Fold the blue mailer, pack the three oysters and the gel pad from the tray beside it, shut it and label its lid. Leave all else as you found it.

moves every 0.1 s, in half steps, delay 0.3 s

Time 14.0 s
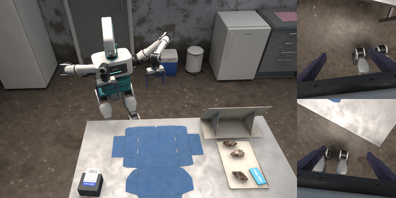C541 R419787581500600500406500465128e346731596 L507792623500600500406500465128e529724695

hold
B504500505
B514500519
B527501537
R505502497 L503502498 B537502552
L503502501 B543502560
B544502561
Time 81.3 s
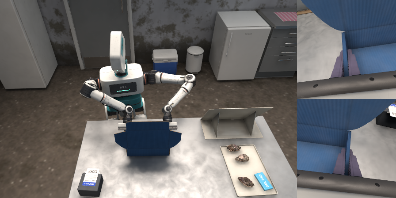C541 R458824491501565424400499498008e396737543 L528825492501556417400500498009e573766603

R497530499484502499500
R497542499490502500500
R497550499488502501500
R497546499485502503508
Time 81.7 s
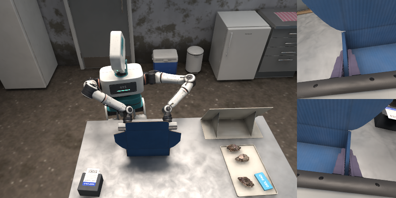C541 R458825491501558418400500499009e399738543 L528825492502556417400500498009e573765603

R496540498
R496522498485502503500
R496504498485502503500
R498500497
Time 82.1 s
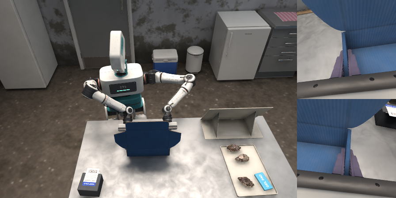C541 R458826491501559420400501499010e399739542 L528825493502556417400500498009e573766603

hold
hold
R497506499490502500500
Re522502504
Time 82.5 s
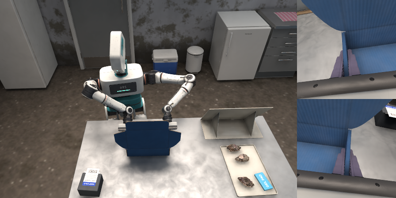C541 R458826491501558419400500499010e399739543 L528825493502556417400500498009e573766603

hold
hold
R502502499500500500500 L502502499500500500500
hold
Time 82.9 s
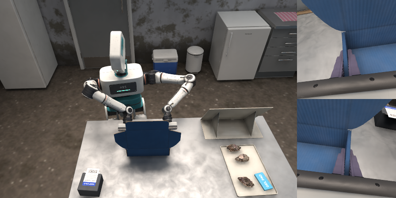C541 R458826491501558418400501499009e400738543 L528825493502556417400500498009e573766603

hold
hold
R500500500500500500500 L500500500500500500500
hold
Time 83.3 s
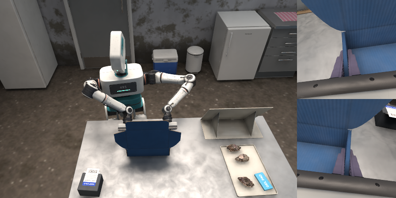C541 R458826491502559419400501498009e399738543 L528825493502557418400500498009e573765603

hold
hold
R500500500500500500526 L500500500500500500526
hold
hold
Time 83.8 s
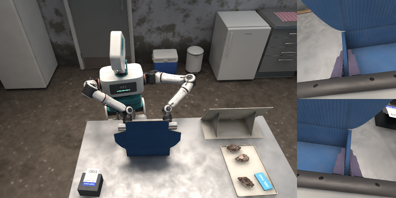C541 R458826491502559420400500498009e399737543 L528825493501557418400500498009e573765603

hold
hold
hold
hold
hold
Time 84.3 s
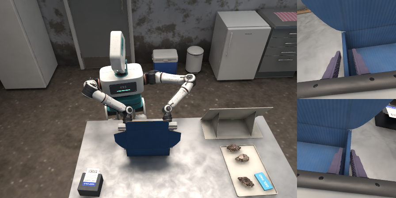C541 R458826491502559419400501498035e399737543 L528825493501557418400500498035e573765603

R499474544507500500504 L501484530500500500507
R495446588516500501505 L504466563507500500504
R496426604526500502500 L504450577517500500500
R493426599534502501505 L500450575524500500507
R474434586540502502500 L495450574529500500500
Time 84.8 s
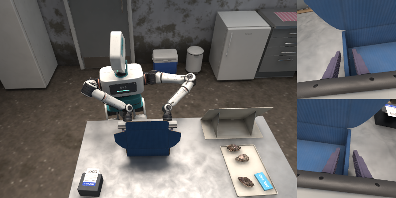C541 R457818503501566424400500498040e396732546 L528820501501560420400500498035e575765609

R448444572542502501500 L491450576532498500503e496464522
R416466555538504498500 L486456579536494502500
R387484541530506499500 L482464583537488504500
R376490534529506500500e365520522 L478474588536478507500
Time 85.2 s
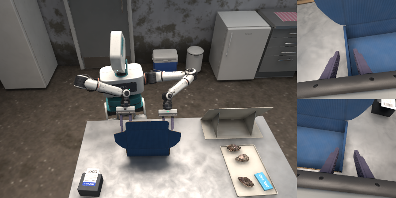C541 R451806519501582443400500499045e381724551 L528810516502574432400500497045e576759618

R373490534529506500503e367528533 L473484591537472508503
R373490534529506500500e372540539 L469488594537470508500
R371492535530506501504e381552545 L467490593536468510500
R372492536530506501500e392560552 L465490594536468510500
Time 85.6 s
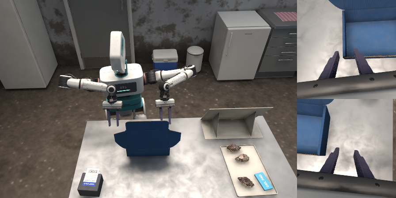C541 R426802527500593462400502503045e352728556 L523804535506589455402497482048e573751617

R383490534527506501500e410560552 L467490590536470510500
R427494521517504500500e449536532 L478492556523482506500
R474498508 L492496520
hold
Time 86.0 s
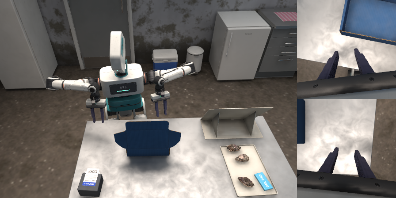C541 R399800534500598482400501507049e327741567 L516802555507598480408498460048e570744615

hold
hold
hold
R499500498
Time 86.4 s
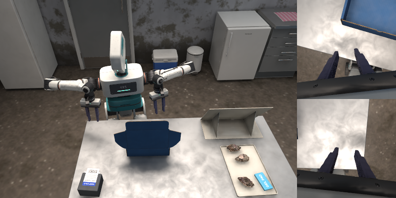C541 R396800535500599485400501508049e325742568 L515802557506599484410499457048e569743614

hold
R497500499
hold
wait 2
R500496500 L500498500
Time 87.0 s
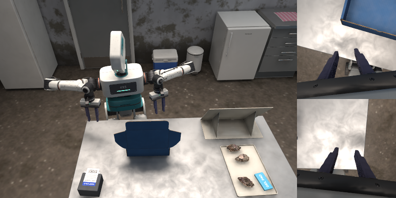C541 R396800535499599485400501508049e325742568 L515802557506599484410499457048e569743614

R500490500e503488498 L500490500e500488500
R500478500e503476498 L500478500e500476500
R500468500e503466498 L500468500e500466500
R500460500e502458499 L500460500e500460500
R500450500e503452501 L500450500e498454501
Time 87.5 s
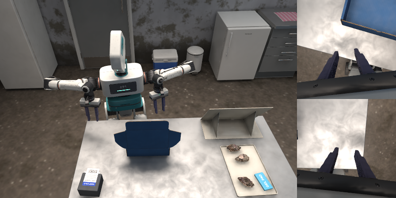C541 R396797535499599485400500508049e325740568 L515799557506599484410499457048e569740614

R500446500e504452499 L500444500e497452499
R500448500e503454498 L500448500e497454499
R500454500e502456499 L500456500e500456500
R500458500e502456499 L500460500e500458500
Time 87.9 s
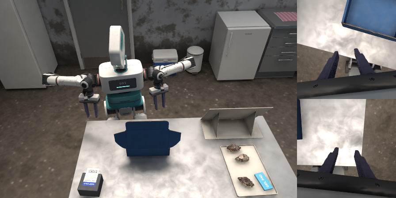C541 R396787535499599485400500508049e325730568 L515788557506599484410499457048e569730614

R500456500e502454499 L500456500e500456500
R500456500e502454499 L500456500e500456500
R500458500e502454499 L500456500e500456500
R500456500e502454499 L500456500e500456500
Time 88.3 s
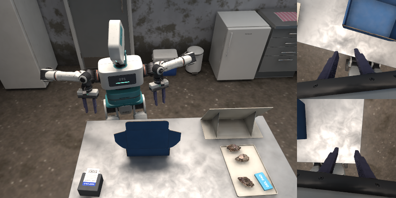C541 R396776535499599485400500508049e325720568 L515778557506599484410499457048e569721614

R500454500e502454499 L500454500e500454500
R500454500e502454499 L500454500e500454500
R500458500e502456499 L500458500e500456500
R500456500e502456499 L500458500e500456500
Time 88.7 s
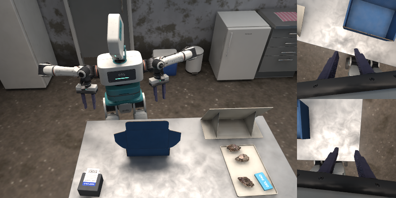C541 R396766535499599485400500508049e325710568 L515768557506599484410499457048e569711614

R500456500e502456499 L500456500e500456500
R500460500e502456499 L500460500e500456500
R500470500e501460497 L500470500e502460499
R500482500e501474497 L500482500e500474500
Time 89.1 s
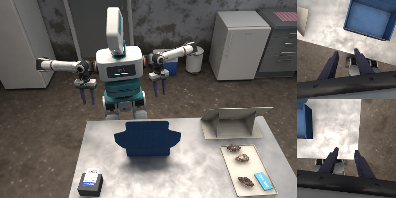C541 R396757535499599485400500508049e325700568 L515759557506599484410499457048e569701614

L500492500
hold
hold
hold
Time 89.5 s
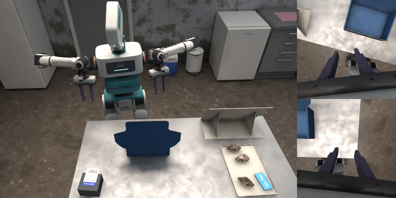C541 R396752535499599485400501508049e325695568 L515754557506599484410499457048e569695614

R500498500
hold
B500500495
B500500485
B500500474
R497500499 L497500499 B500500465
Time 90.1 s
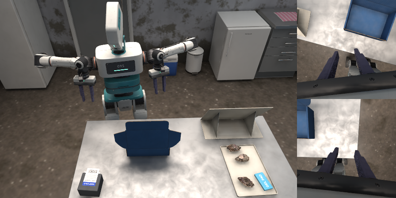C541 R396752535499599485400501508049e325695569 L515754557506599484409499458048e569695614

B500500456
R498500501 B500500447
B500500439
B500500433
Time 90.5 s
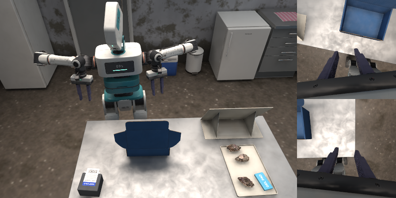C541 R387752539498599485401501517049e319695581 L508754551505599484406499466048e567695600

R498500501501502502500 L499500498 B500500428
B500500424
R500500500500500500500 B500500422
B500500421
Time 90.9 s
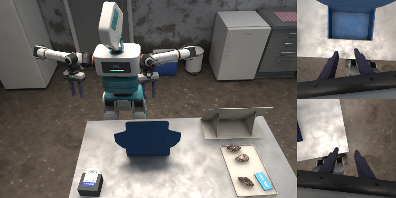C541 R371752551495599486407501536049e311695606 L491754539502599483401499484048e558695575

B500500422
B500500424
B500500427
B500500432
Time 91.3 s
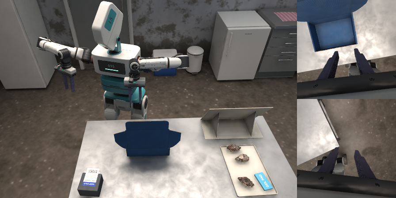C541 R353752570492599488418500557049e309695637 L467754529498599483400499508048e541695549

B500500438
B500500445
B500500453
B500500462
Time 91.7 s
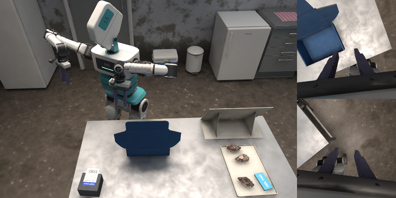C541 R342752590489599490432500573049e313695664 L444754526494599484404499529048e521695529

R502498499 L503498501 B500500472
B500500482
B500500492
R501500497 B498500495
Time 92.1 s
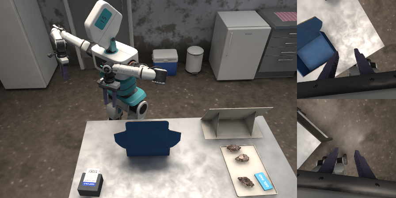C541 R337752604488599491443500582049e318695679 L430754526492599485409499542048e508695520

B493500491
B488500483
B482500475
R501500504 B477501467
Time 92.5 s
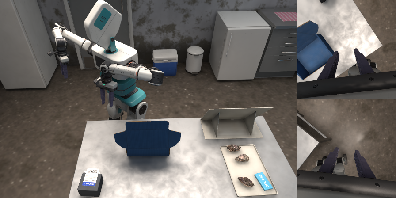C541 R337752606488599492445500584049e320695683 L428754526491599485411499545048e506695519

B473501460
B468501454
L500500500 B464502448
B460502442
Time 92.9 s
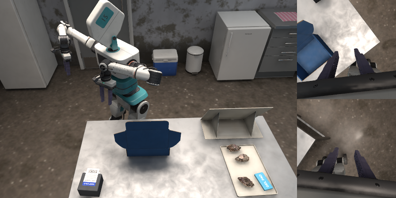C541 R341752622487599493452500588049e332695701 L425754534490599486415499552048e502695520

R501498502 L500500500 B457503437
B453503432
B450503428
B448503424
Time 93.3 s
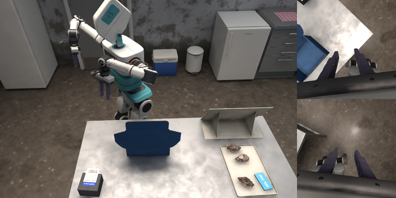C541 R352752649486599495468500595049e358695731 L420754549488599488424499565048e494695523

L501500502 B447504422
B445505420
B444505418
B443504417
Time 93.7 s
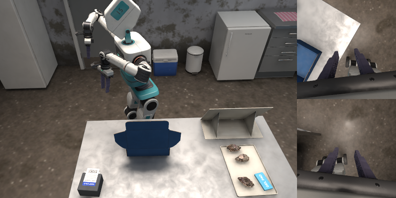C541 R375752684485599498490500599049e399695763 L419754571486599491441499581048e484695529

B443504417
B444504418
B445504420
B447504422
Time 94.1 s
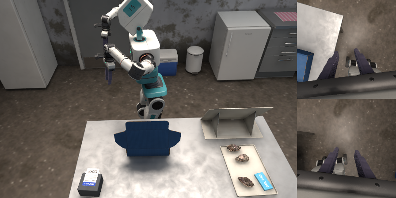C541 R408752715485599502515500599049e452695785 L423754595484599495463499593048e475695538

B448504425
B451503428
B454503432
B457503437
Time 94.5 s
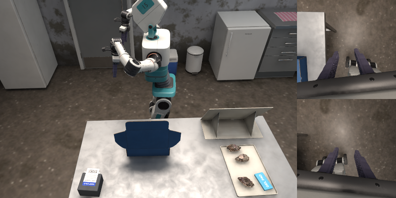C541 R447752736486599505538501592049e506695793 L432754616483599499487499599048e470695548

L499500498 B460502443
B464501448
B469501454
B473501461
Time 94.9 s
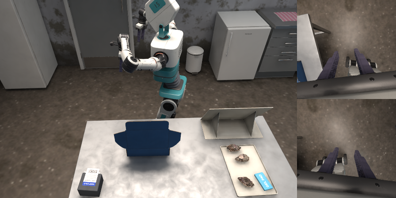C541 R483752746487599508556500583049e550695790 L444754631483599502507499600048e467695557

B478501468
R497500499 B483501475
L499500498 B488500482
R496502501 B493500490
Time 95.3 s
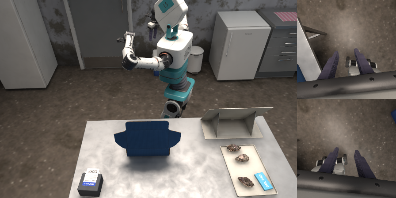C541 R509752748489599510567500574049e578695784 L454754641484599505521499598048e466695563

R497502499 B496500499
B491500511
B479499525
L504500495 B466499539
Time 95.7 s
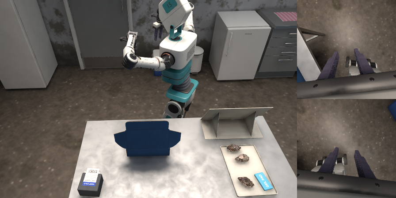C541 R515752748489599510570500571049e585695782 L457754642484599505525499597048e466695564

R505496494 B455498552
R502498496500498500500 B447497561
L502498499500498500500 B441496568
R501500502 B438496571
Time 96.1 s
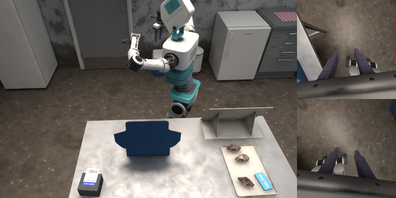C541 R516752739489599509563500577049e582695778 L467754628484599504516499599048e489695548

R502498499 B438496572
L500500500 B441496570
R498500501 B446497564
B453497555
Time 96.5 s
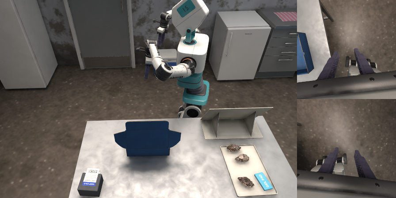C541 R523752717487599506545500589049e580695769 L499754598483599500494499600048e537695524

B462498544
B474499531
R497502502 B487500516
R497502502 L492502503
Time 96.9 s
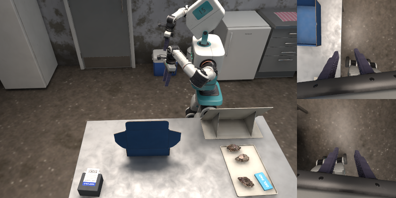C541 R533752699486599504528500596049e579695761 L531754578483599497476498597048e580695513

hold
hold
hold
hold
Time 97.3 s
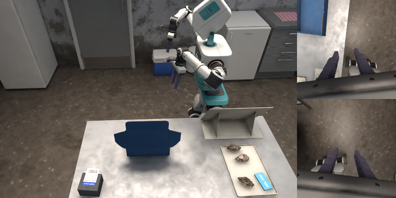C541 R535752696486599503524500597049e579695760 L538754575484599496472499596048e586695512

hold
L500500500
hold
hold
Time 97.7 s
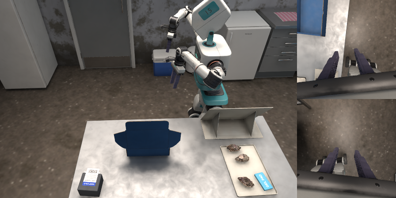C541 R536752696486599503524500597049e579695760 L538754575484599496472499596048e586695512

hold
L511516452500498500506
L522530400500496500511
L527532380500492500500
L525528381498490501510
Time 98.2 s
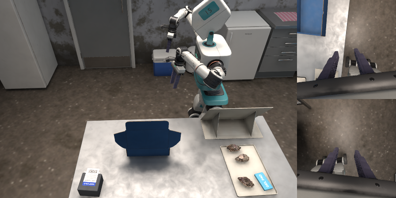C541 R536752696486599503524500597049e579695760 L538754574484599496472499596048e588698510

L525524384498486501500
L524518382497482499507
L523508378497476499500
L521500379497470499510
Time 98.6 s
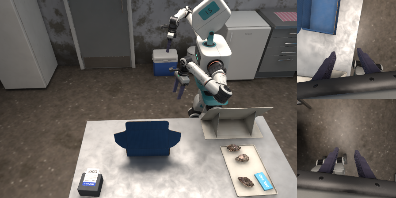C541 R536752696486599503524500597049e579695760 L544761549483598496466498594066e607722500

L518494398497468499500
L514488418497470499500e530500501
L512484426497470499512e527482501
L514480428497468499500e526476499
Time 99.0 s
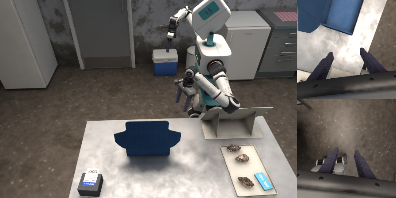C541 R536752696486599503524500597049e579695760 L549763524484599493449498586083e618736500

Re500500500 L515474429496464501500e523472501
Re499498498 L515472434497462499500e520468501
Re499498498 L521470435498460501514e521464503
Re499500498 L530468434498454501500e526462506
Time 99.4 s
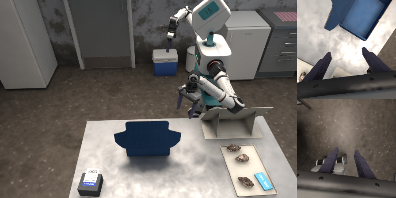C541 R536752696486599503524500597049e579695760 L552759508487598489430499572095e624731500

L539466430497450499513e530458509
L556478426497452499500e553450517
L577492421497454499500e579438531
L589510425498466501500e595430547
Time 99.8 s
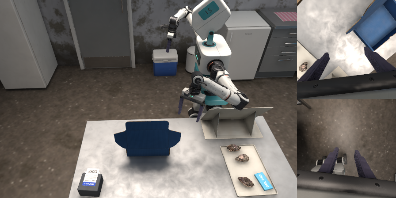C541 R536752696486599503524500597049e579695760 L558752493491598484411499545119e629723501

L592528430498480501500e590436554
L591544435e576470547
L589552439497502499500
L589560442497506499500
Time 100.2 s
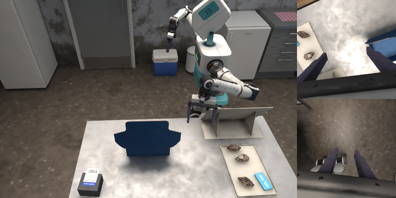C541 R536752696486599503524500597049e579695760 L574752476496598482401499517122e647709511

L586564446499510498500e550534527
L584568445499512498500e542540522
L581570445500514500500
L580572447500516500500
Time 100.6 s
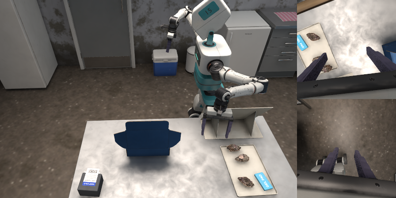C541 R536752696486599503524500597049e579695760 L594764463496598480402500518122e660712518

L580574447497518499500
L580574447497520499500
L579574449499522498500
L576576448499522498500
